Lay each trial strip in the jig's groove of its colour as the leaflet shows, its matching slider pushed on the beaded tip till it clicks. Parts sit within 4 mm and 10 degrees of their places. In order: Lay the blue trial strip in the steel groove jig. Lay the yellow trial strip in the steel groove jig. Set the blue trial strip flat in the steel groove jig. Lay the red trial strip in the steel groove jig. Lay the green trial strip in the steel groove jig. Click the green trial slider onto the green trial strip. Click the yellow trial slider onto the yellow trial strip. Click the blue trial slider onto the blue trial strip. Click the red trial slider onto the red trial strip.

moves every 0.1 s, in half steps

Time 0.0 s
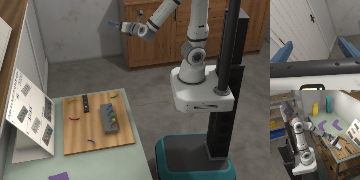C535 R469677662435508575573533560110e575610633

hold
B500500502
B500500506
B500500513
B500500522
B500500531
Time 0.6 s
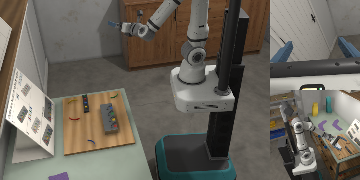C535 R469677660433508574572533561110e575610633

R499500498 B500500540
B500500548
R499500498 B500500556
B500500565
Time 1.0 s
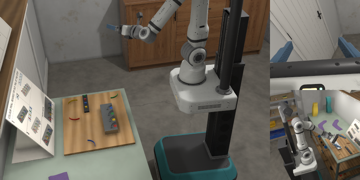C535 R467677649427508568567533567110e575610632

B501501573
R499500498 B501500581
B501500587
B500500591
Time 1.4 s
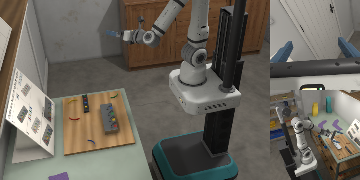C535 R466677630418508556555533577110e575610630

R500500500 B500501597
B501501604
B501501611
R501500502500498500500 B500501616
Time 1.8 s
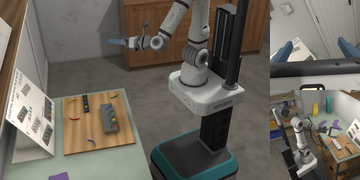C535 R468677607408508539539533586110e576610628

B501502620
R501500497 B501503623
B500502626
B500502629
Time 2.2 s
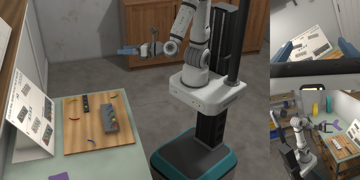C535 R478677579401508514516533593110e577610626

B501504627
B499501626
B498501626
B504507616
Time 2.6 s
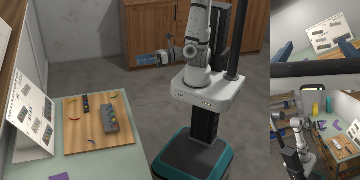C535 R498676552401508485489534593110e580610623

B500502604
B497498601
R493494519 B500503598
B499503598
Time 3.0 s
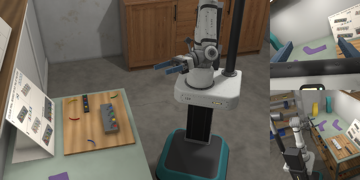C535 R523677529408508461465533588110e583610621

B497498594
B500503592
B501504587
B498499577
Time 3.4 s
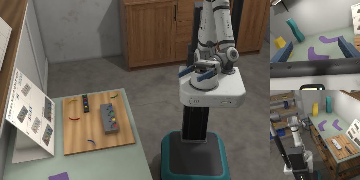C535 R549678516419508442447532578110e585610621

B499501576
R504500499500500500500 B500503572
B497500566
R486496509 B498501566
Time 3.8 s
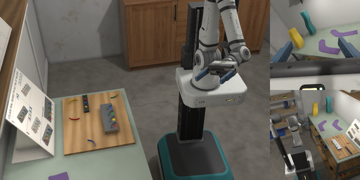C535 R566677513430508429435533568110e586610621

B500504557
B499501548
B499501542
B499502536
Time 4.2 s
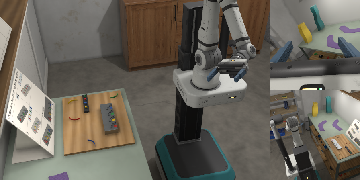C535 R579677512438508422428534560110e588610621

R507502496 B498502529
B499501524
R494498502
R501502497 B502502508
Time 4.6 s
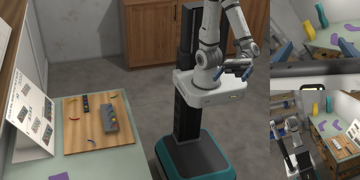C535 R585677511442508419425533557110e588610621

R498500501500502500500 B507502502
B514501495
R503502495 B520501487
B526501479
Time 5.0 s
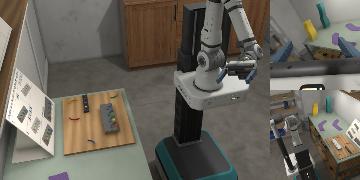C535 R587677506442508419425533557110e590610615

B532500470
R499500498 B537499460
B541498455
R498500501 B545497451
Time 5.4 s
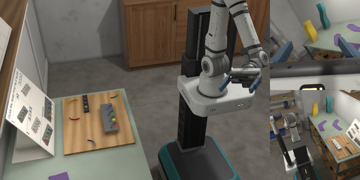C535 R586677491439508421427533560110e593610600

B549496448
B552496446
B554495445
B556494445
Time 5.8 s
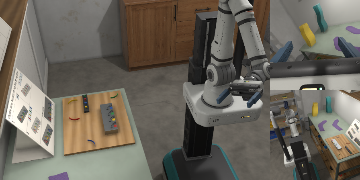C535 R578677471432508427433533567110e596610579

B558493445
B557493448
B556492451
B556491457
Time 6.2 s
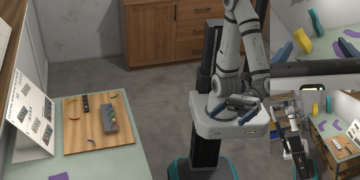C535 R565677449423508437442533575110e596610554

B554492464
B551492469
B547492476
B544492483
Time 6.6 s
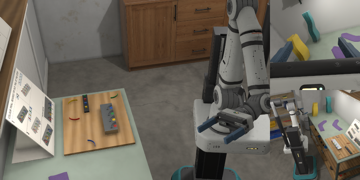C535 R551677431416508446451533581110e594610532

B540492487
R503498501 B535492489
B531492493
B526491496
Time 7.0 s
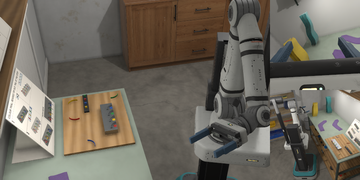C535 R542677420413508451456533584110e592610517

B520491500
B514491503
B509491504
hold
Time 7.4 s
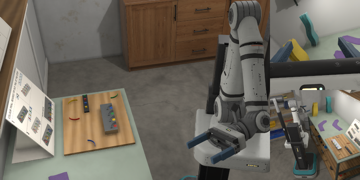C535 R540677415412508453457533584110e590610512

hold
hold
R467516514506512498460 B500500500
R430534530511524495460
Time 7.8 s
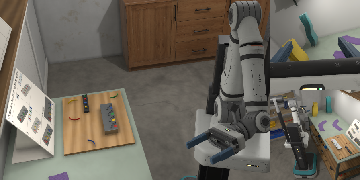C535 R537678416411509455460532586107e591610511

R407544545513534494460
R400552550514540491460
R398558557515542489460
R399558565515542487460
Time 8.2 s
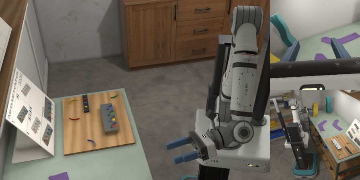C535 R517689427403518482487525596071e588610500

R402558568515542487460
R404560569512544486460
R407560573510544484463
R410560574508544485500
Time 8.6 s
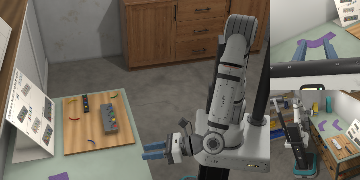C535 R496701441405528514519515597035e579613486

R412560573506544486500
R412560575506544486500
R415562577502542485500
R417562578500542485500
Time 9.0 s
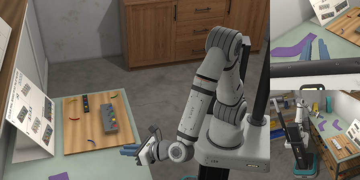C535 R478714457418537544550509586016e563619476

R420562581498542486500
R420562581494540487500
R423562582493540490500
R425562584493540490500
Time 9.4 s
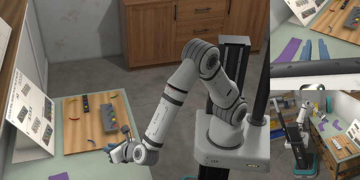C535 R461727475438546564574506567016e545629473

R428562585491538490500
R431562588487536493500
R436564591487536493500
R442566591487536493500
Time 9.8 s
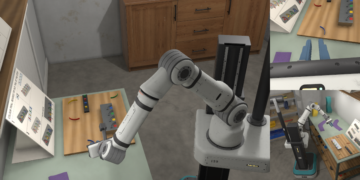C535 R447741493461555574590505543016e526640477

R454566594486534494500
R469564595486532494500
R496552583491526492500
R516536560495516491500
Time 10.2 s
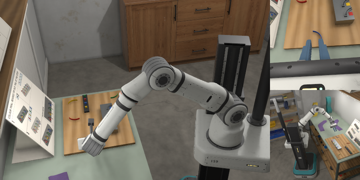C535 R440755513483563576598503520016e513650486

R518516530498508492500
R509504510
R502500499500500500500
hold
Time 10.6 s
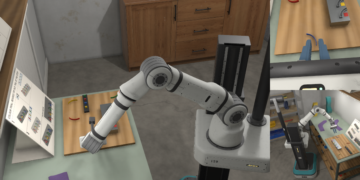C535 R443757517487564576599500517016e512651488

R500500500
hold
hold
hold
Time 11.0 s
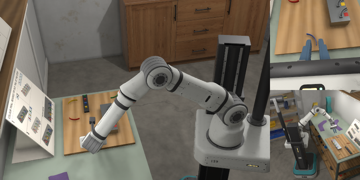C535 R443757517487564576599500517016e512651488

R498512513
R496526528
R495538533499498498500
R496540528
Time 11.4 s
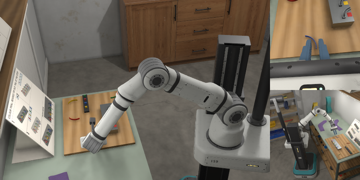C535 R442763522487564575598499518016e510653490

R496540520
R497534511
R500526506
R501516502
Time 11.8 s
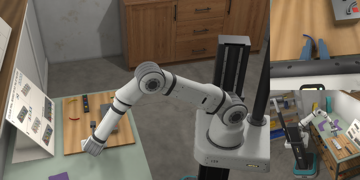C535 R442769524487564575598499518016e507658491

R500510500
hold
hold
R500498500500500500484
hold
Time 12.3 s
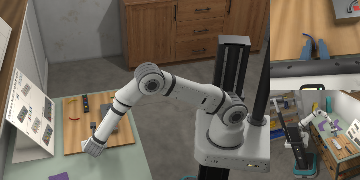C535 R442770524487564575598499518016e506659491

hold
hold
hold
hold
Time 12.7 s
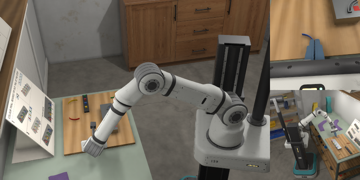C535 R442770524487564575598499518001e506659491

hold
hold
R500488500
R501476504499498498500
R506470525491482490500
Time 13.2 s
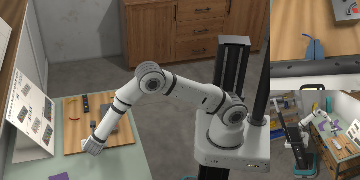C535 R442768525487565575598499518001e507657492

R513470550480464481500
R519472576474450477500
R523478589472440477500
R526482599472434484500
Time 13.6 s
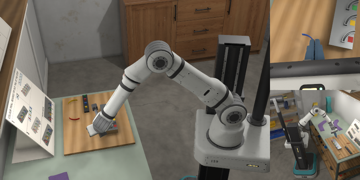C535 R445762539475579556585491551001e517642507

R527484601474434489500
R525488587482442495500
R517492570488452502500
R516496560491458505500
